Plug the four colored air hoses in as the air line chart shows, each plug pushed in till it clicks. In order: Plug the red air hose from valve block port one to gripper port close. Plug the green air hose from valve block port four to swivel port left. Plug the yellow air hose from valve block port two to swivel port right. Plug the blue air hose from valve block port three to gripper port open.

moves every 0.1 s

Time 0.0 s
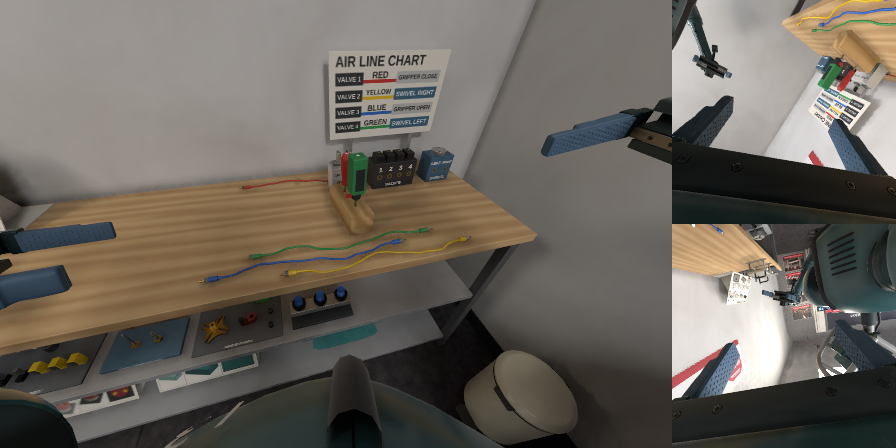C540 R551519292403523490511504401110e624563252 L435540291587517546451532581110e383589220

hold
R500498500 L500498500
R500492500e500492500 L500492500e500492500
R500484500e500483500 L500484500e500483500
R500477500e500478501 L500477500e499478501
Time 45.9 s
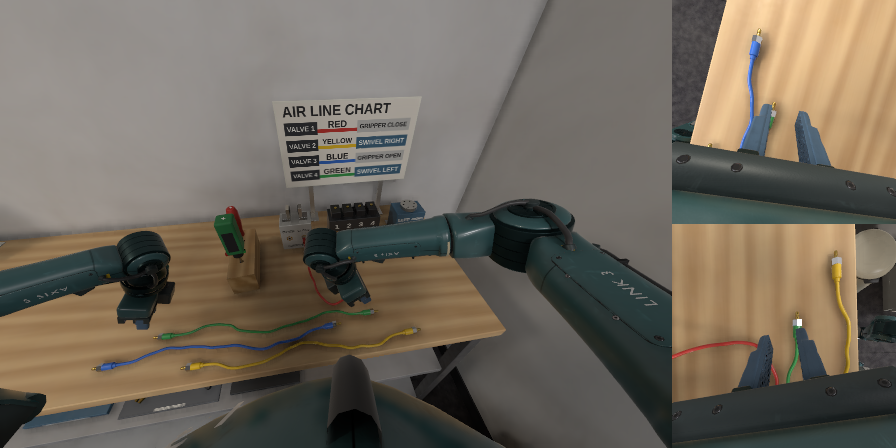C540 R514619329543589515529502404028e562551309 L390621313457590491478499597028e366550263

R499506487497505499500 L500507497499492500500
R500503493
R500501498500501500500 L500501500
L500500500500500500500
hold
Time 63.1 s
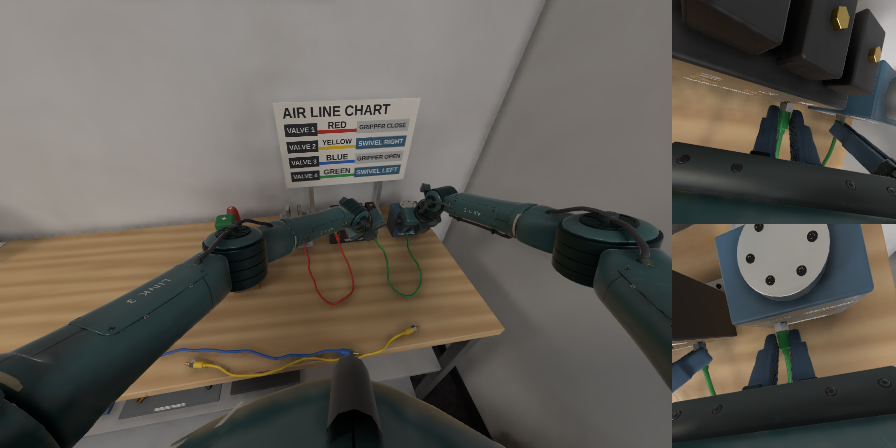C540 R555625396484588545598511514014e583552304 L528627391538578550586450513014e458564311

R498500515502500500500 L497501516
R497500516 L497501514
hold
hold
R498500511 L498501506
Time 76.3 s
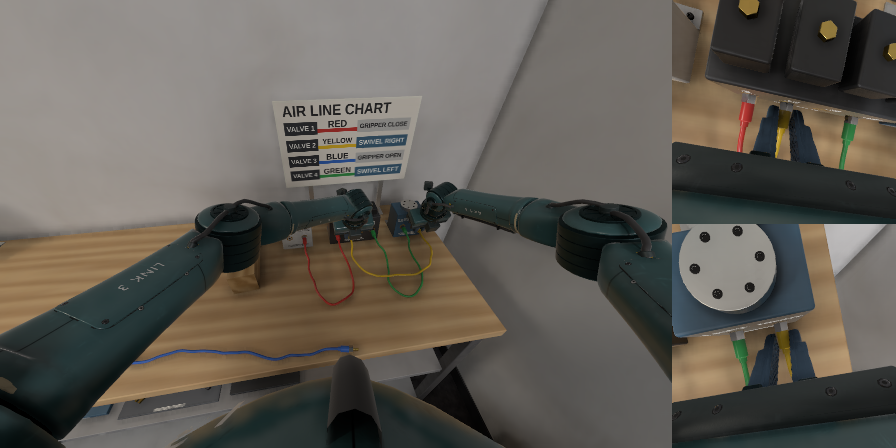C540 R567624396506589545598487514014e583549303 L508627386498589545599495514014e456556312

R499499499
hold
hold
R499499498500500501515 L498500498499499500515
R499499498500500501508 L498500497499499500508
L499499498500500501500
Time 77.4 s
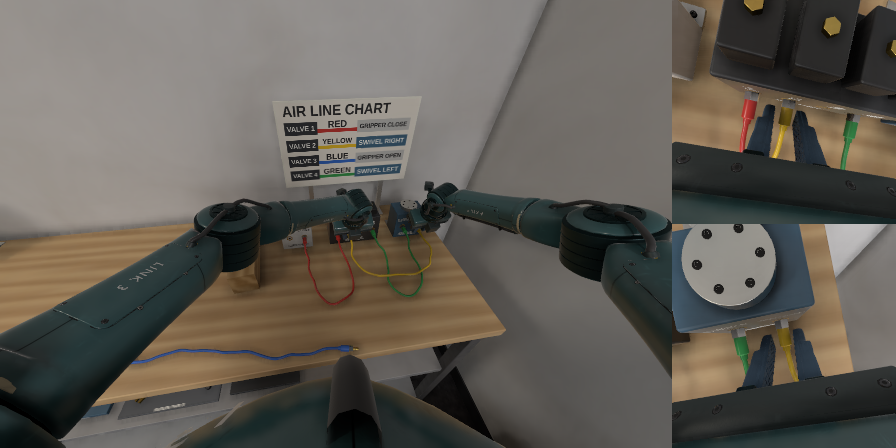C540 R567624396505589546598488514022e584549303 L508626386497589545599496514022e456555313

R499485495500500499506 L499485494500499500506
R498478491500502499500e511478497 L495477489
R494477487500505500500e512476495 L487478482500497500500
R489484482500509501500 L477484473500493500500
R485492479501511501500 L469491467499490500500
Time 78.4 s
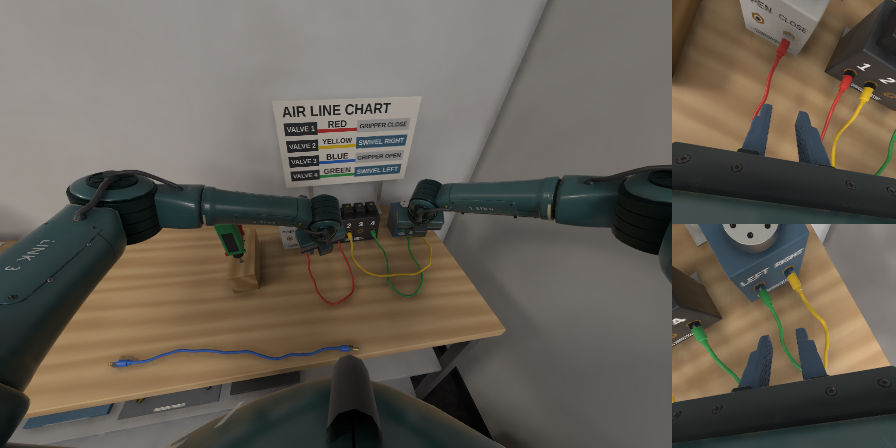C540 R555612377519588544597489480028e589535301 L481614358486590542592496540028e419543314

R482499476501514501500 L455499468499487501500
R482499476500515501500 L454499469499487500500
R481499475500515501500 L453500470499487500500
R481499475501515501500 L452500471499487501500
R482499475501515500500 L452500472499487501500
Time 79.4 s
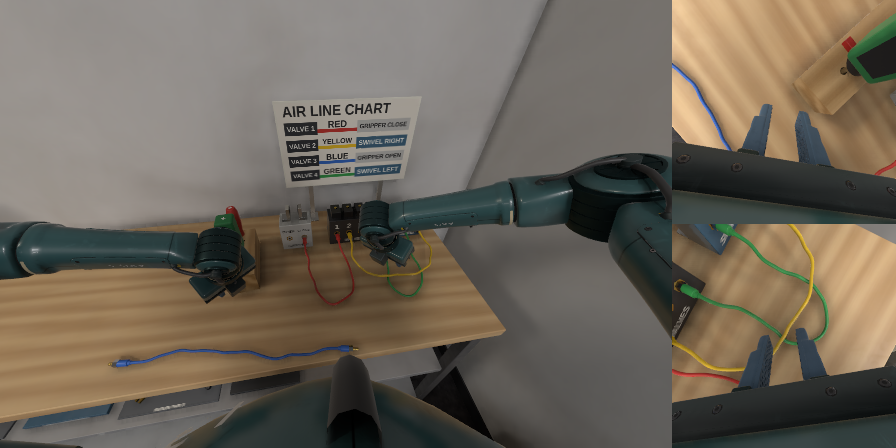C540 R534612350537588531572494431028e577535306 L430613327467590529562498578028e379542289

R481502473501515501500 L453502473500486500500
R480502473500515501500 L455503473499486501500
R479503472500515501500 L456503472499485501500
R479504472501516501500 L456503471499485501500
R479504472501516501500 L457504470499485501500
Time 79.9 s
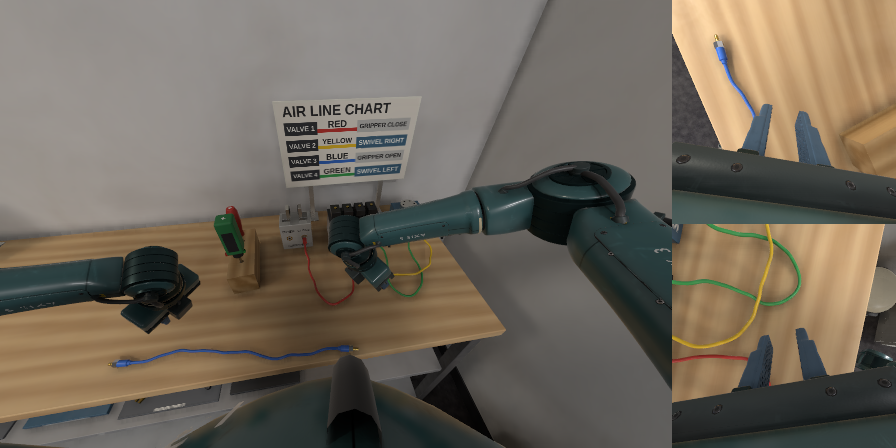C540 R523614334542588521549497413028e567538309 L405615312460590518539499592028e365541265

R479504471501516501500 L460505470500485500500
R478505471501516501500e478507502 L462505469500484500500
R478505471500516500500 L464506468499484501500e495497458
R477506471500516501500 L466507467499484501500
R477507470501516501500 L470508465499484500500
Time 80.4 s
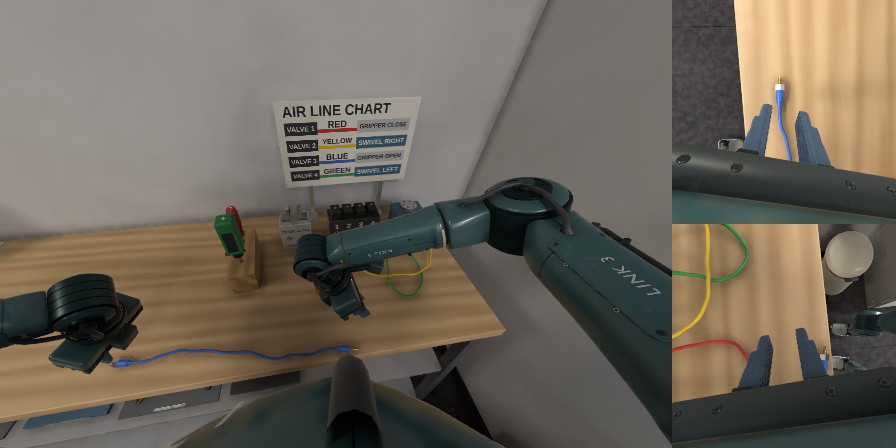C540 R510617319545589508521498402028e556544310 L384618294456590505510500599028e361540241

R478505471501516501500 L474507464500484500500
R478507472501516501500 L477509463500484501500
R481506476500513501500 L483508469500487501500e503497474
R487504484500509501500 L488505479499491500500e502500481
R494503491500505500500 L494502489500495500500
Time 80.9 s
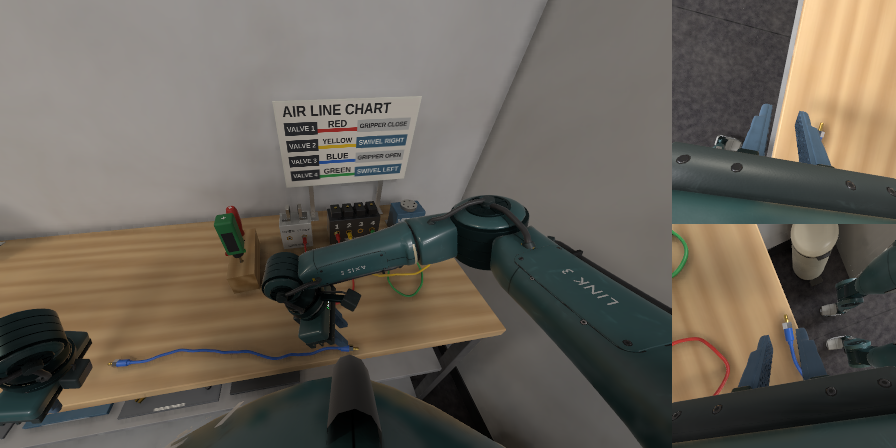C540 R500620305545589498495500400028e547550309 L373622278456590493485500599028e362538224

R498501497 L498501495
hold
hold
hold
R500500500 L500500506
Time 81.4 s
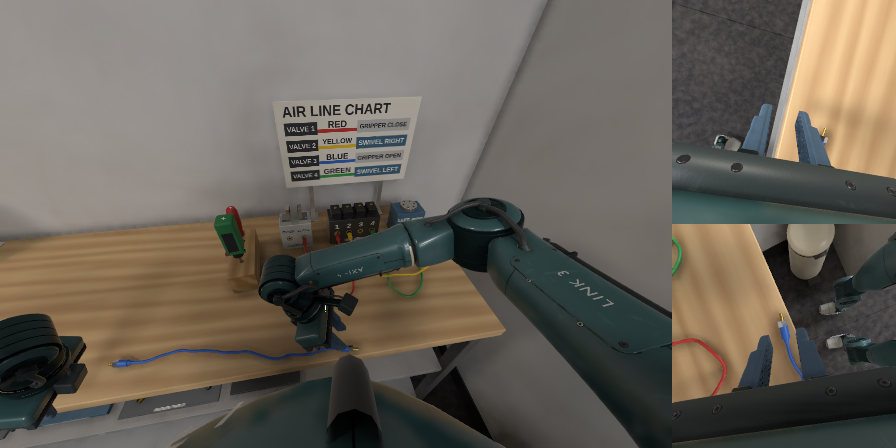C540 R499620304545589497494500400028e546551309 L373622277456590493483500599028e363538223

L501500513
L502500523500501500500
L502500532
L502499536500502500500
L502499534
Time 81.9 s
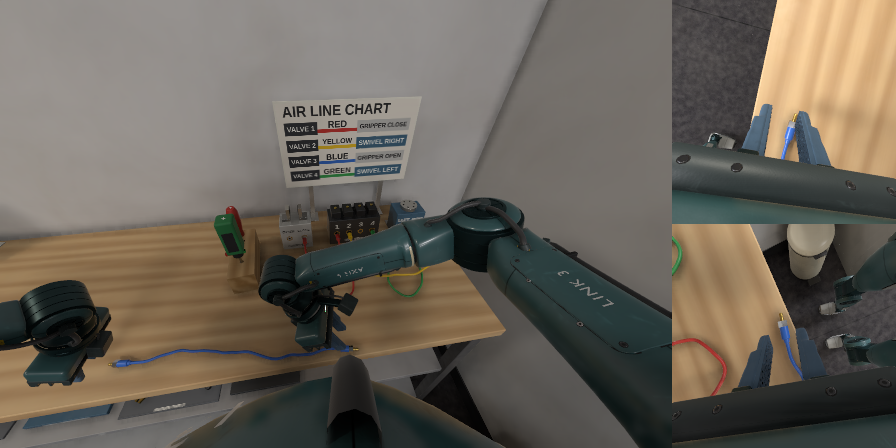C540 R499620304545589497494500400028e546551309 L373622292456590494485500599028e361539236

L502500526500501500500
L501500516500501500500
L500500507
hold
hold
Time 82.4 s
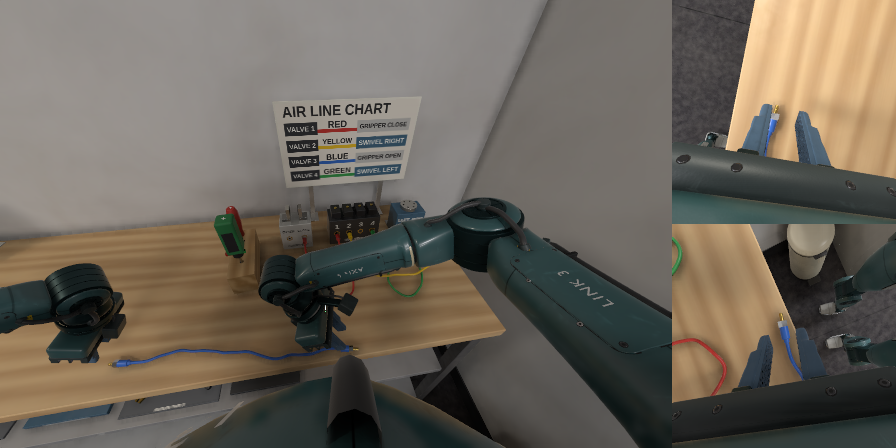C540 R499620304545589497494500400028e546551309 L374622298456589494486500599028e361540244

R502509501500498500500 L504508498500502500500
R503518501500496500500 L508517497500504500500
R504526501500495500500 L510525496500505500500
R503529501500496501500 L510529497500505500500
R502523501500497501500 L506524498
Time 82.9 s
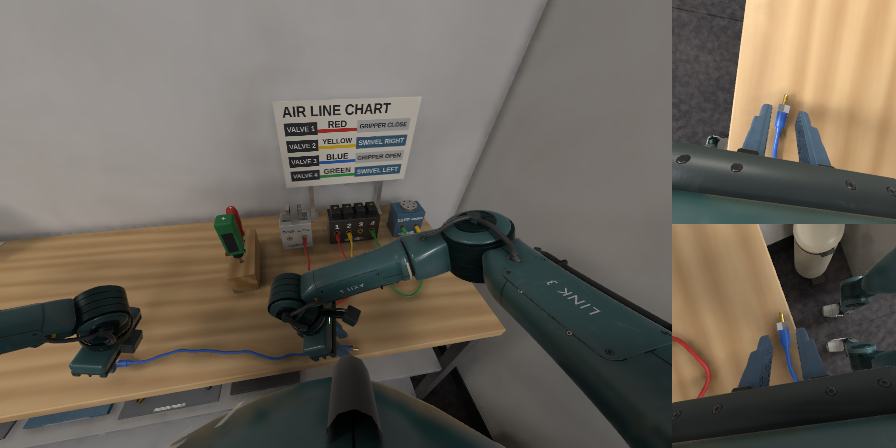C540 R501632305545589500500500400028e546556308 L378633296455589497493500600028e362542249

R501514501 L502515499
R500507500 L500507499
L500502500
hold
hold
R500503500500501500500 L500502500
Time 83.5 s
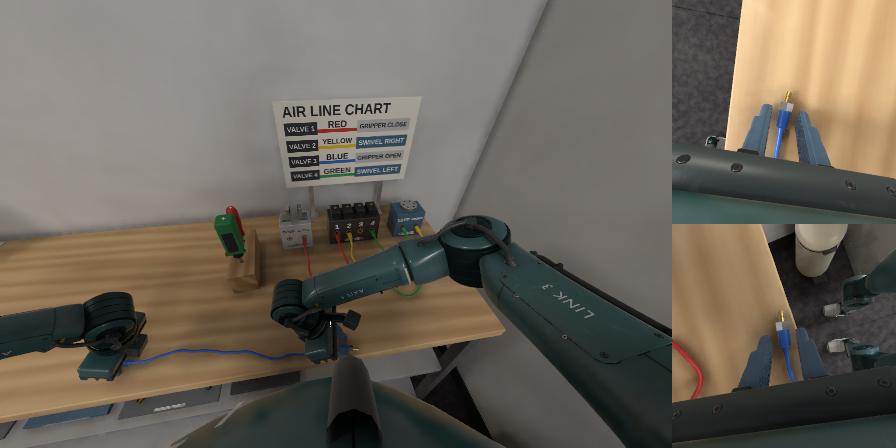C540 R501635305544590501501500400028e546558307 L378636296456590497493500600028e362543252

R501506499500501500472 L500505500500501500472
hold
hold
hold
hold
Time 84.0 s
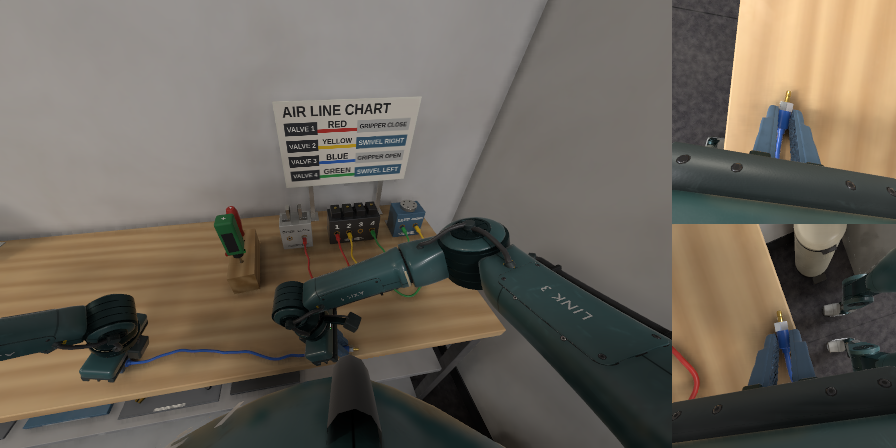C540 R501636305544590500500500400014e546558307 L378637296456590497494500600014e362543253

R500495500 L500495500500501500500
R500488501500498500500 L501488500
R501479503500496500500 L504479502500503500500
R502472506500494500500 L510472506499505501500
R503470512500491499500 L521470513499508501500
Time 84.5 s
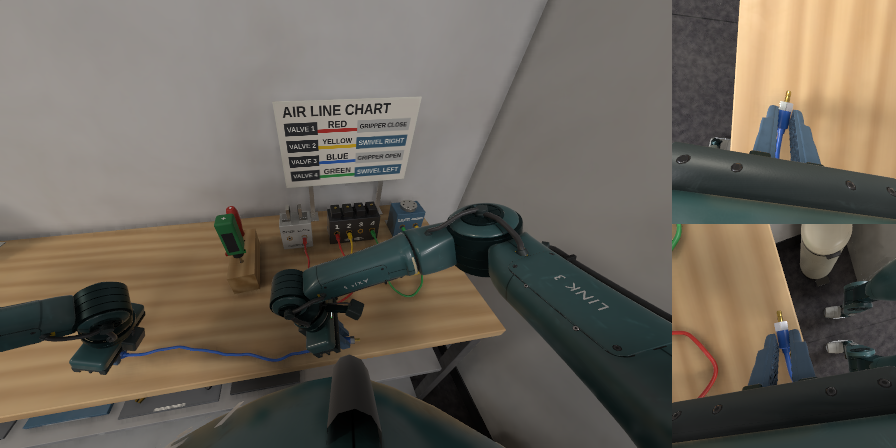C540 R502626307544590504508500400014e548553309 L382627298455589500500501600014e362541249

R504472518500488499500 L532473519499509501500
R505475521500486500500 L538476523499510500500e505499533
R506476523500485500500 L541478524499511500500
R507479524500485500500 L541480525499511501500
R507482525500484500500 L542483525499512501500
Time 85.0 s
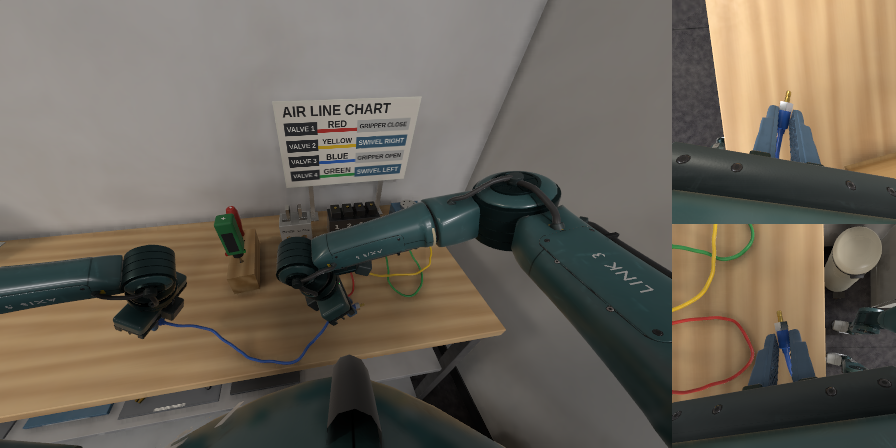C540 R505613319542589516535500406014e552542310 L403615310454589507520502598014e366541267

R506485527500483500500 L542486526499513500500
R506487527500483500500 L541489525499513500500
R506491527500484500500 L539492525499513501500e525494540
R506494528500483501500 L539495526499514501500e527496537
R507497529500482501500 L538497526499515500500e527497532
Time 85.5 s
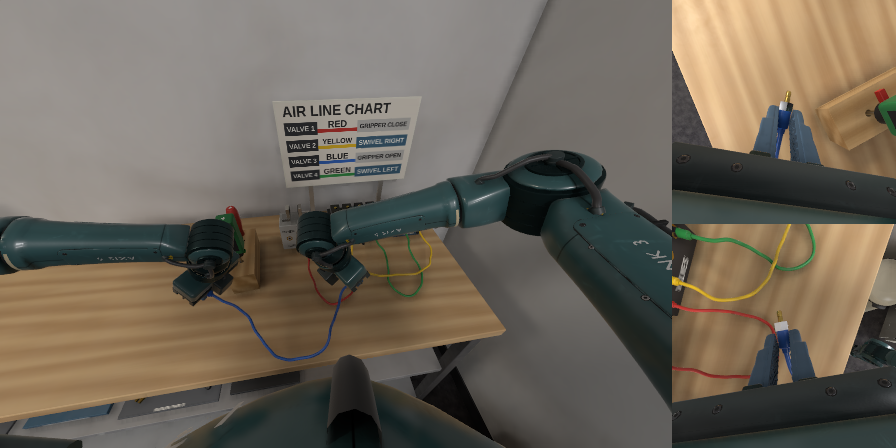C540 R508607334535590528563500422014e559535310 L425610324456588517545505589014e379539289

R507499528500482500500 L536500525499515500500e525498527
R506501528501482500500 L533502526500515500500e527502524
R506503528501483500500 L532504526500515500500e525502521
R506505528500483501500 L530505526499515500500
R506507528500482501500 L529507526499516501500
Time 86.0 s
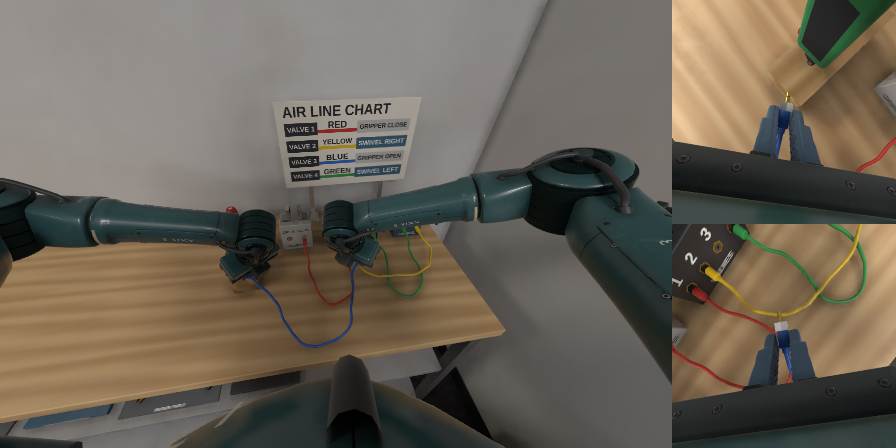C540 R512609350523589538585500447014e566534309 L442612339462588527568507573014e393540302

R505509528500482500500 L527508526499516501500
R505509527500483500500 L525508527499516501500
R506509527500483500500 L524508528499516500500
R506509527500483501500 L523508528499517500500
R505509527500483501500 L520508528500517500500
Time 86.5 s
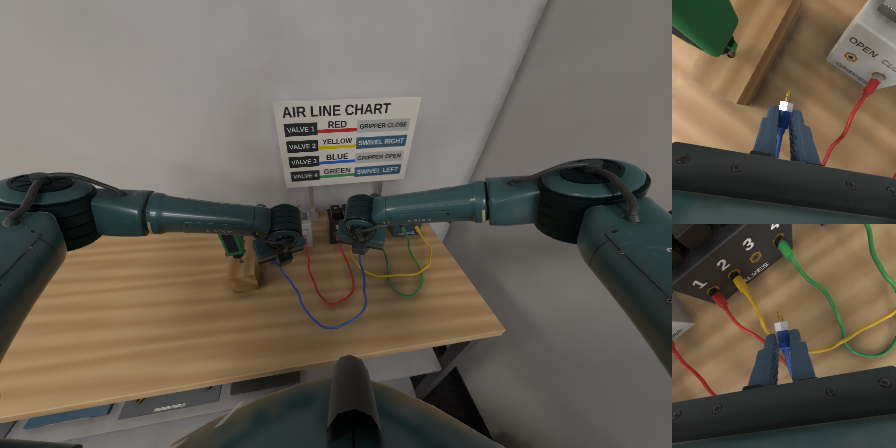C540 R515614365510590544598500478014e571537308 L456617354470588536587510548014e405542309

R506509527500483500500 L518508528500517501500
R505510525500483500500 L516508528499516501500
R504511524501484501500 L514509527499516501500
R502514519501486501500 L509513521499515500500
R500517514500488500500 L504517516500512500500
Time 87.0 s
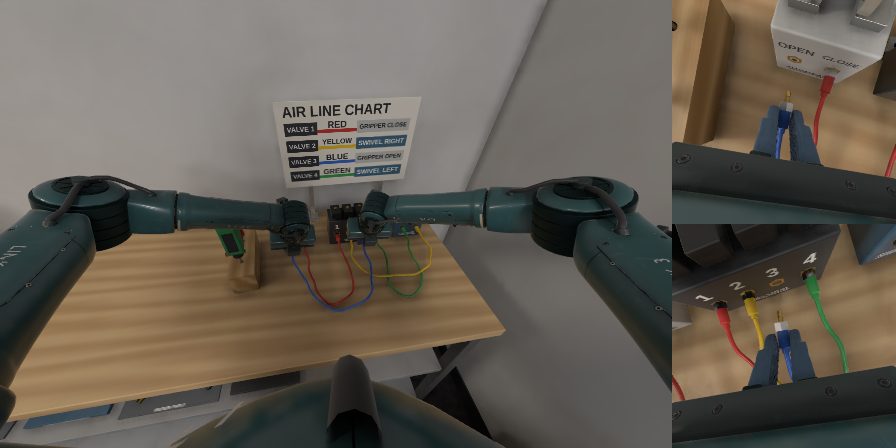C540 R518620377497589545600500507014e572542308 L463623367480589541597512521014e412544312

R498515509500491500500 L501515510500508500500
R498510505500494500500 L500510505500505500500
hold
R500501500 L500501500
hold
hold
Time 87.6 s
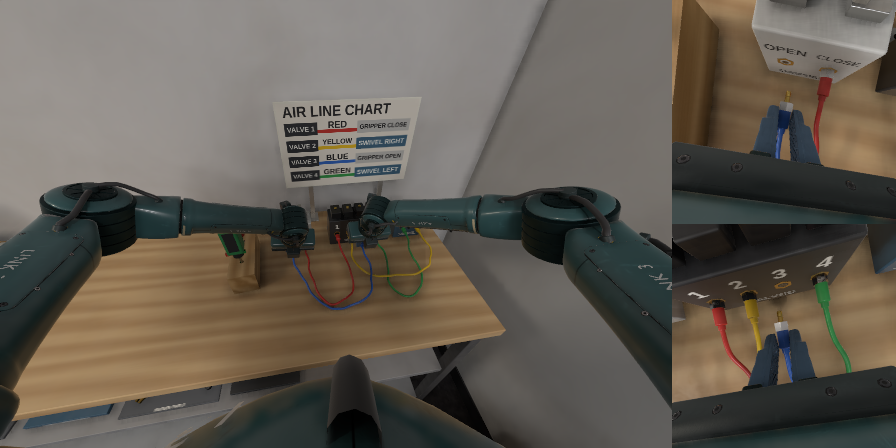C540 R517624379493589544599500514014e571546308 L463627369483589543598512514014e413547312

R501500505 L497500504
R503501510 L493501508
R503502514 L491501513
R503502517 L490501516
R501501518 L493501516
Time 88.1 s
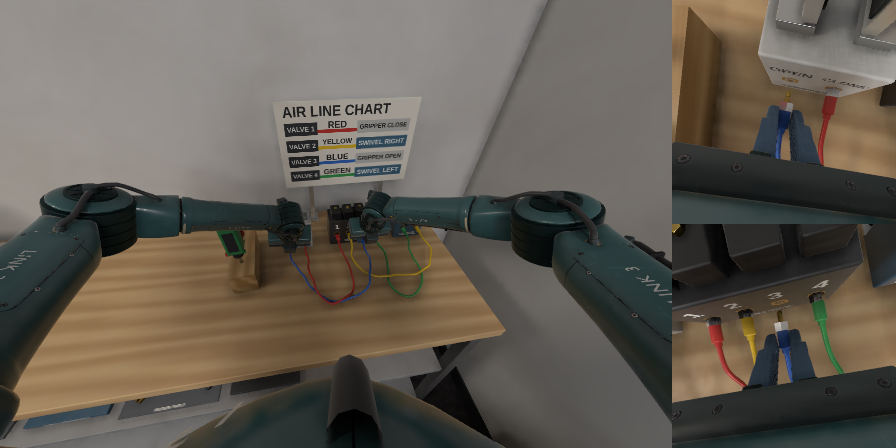C540 R519625385494590544599500514014e568548308 L460627374483589543598512515014e413547312

R499500517 L495500516
R497500516 L497499516
R498500517 L495500517
R497500518 L496500516
R497500518 L496500517
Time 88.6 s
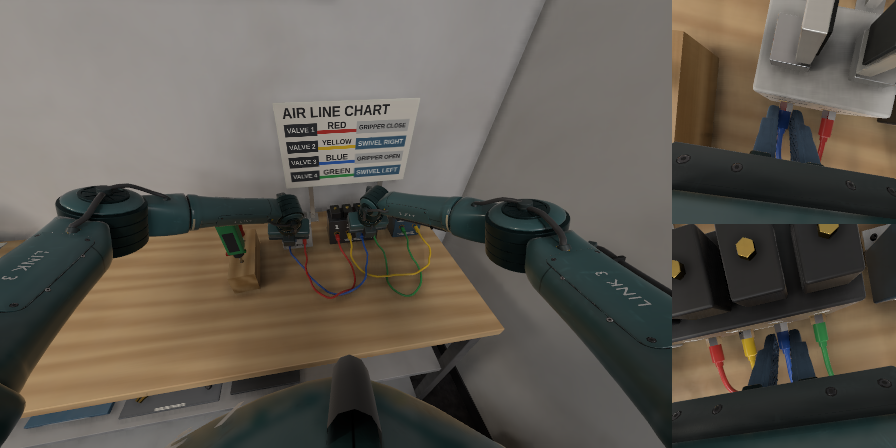C540 R518625391494591541599500514014e560552310 L459627381483590541598512514014e416548314

R497500517 L496500514
hold
hold
hold
R498500512 L497500506
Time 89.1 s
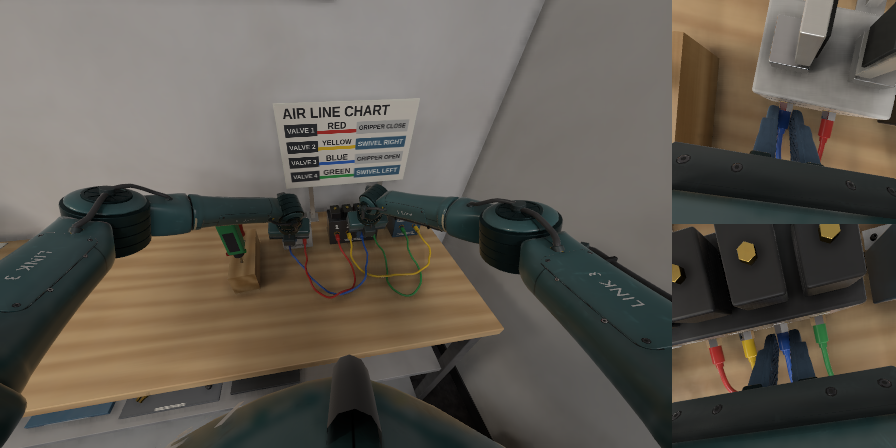C540 R518625391495591541599499514014e559552310 L459627381483590541598512514014e416549315

R498500507 L498500498
R499500503 L498500497
R500500499
R500500499
L498500498
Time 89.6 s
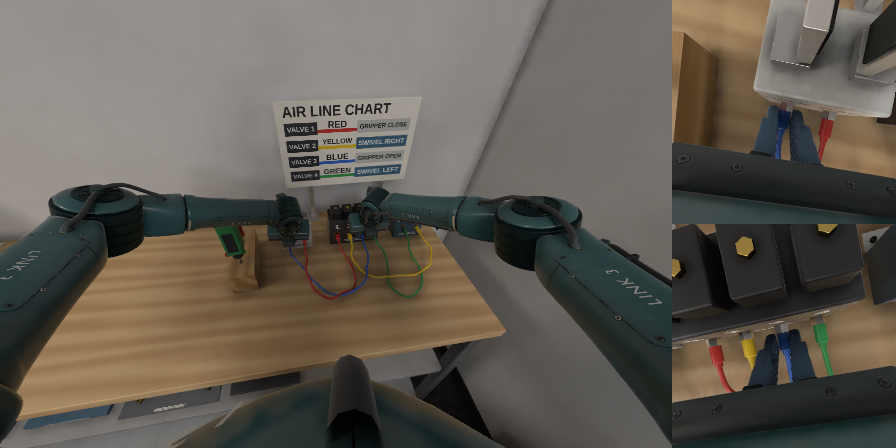C540 R518625389494590544599500514014e564550308 L459627379483589543598512514014e414548312

hold
hold
R499499504 L498500497
R498499507
R499499505
R500500501502500500515 L499500497499499501515
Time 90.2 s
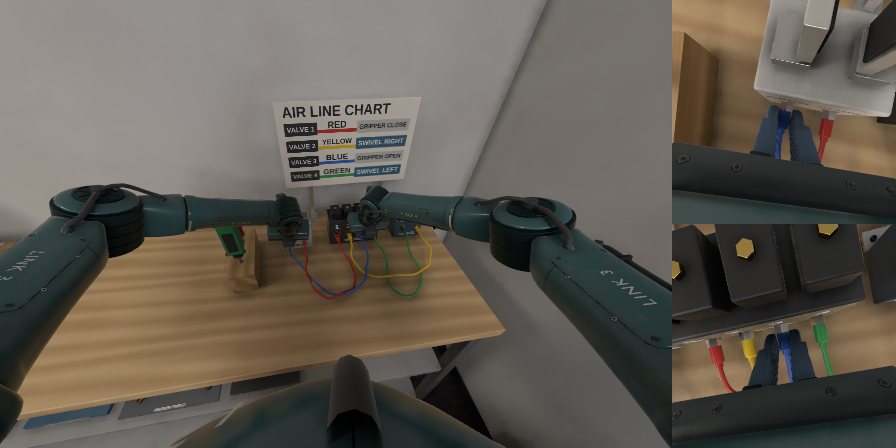C540 R518625390494590543599500514014e562551309 L459627380483588543598512514014e414548312

R500500500502500500508 L499500497499499501508
hold
R500500500
R500499500
R501494499 L501495499
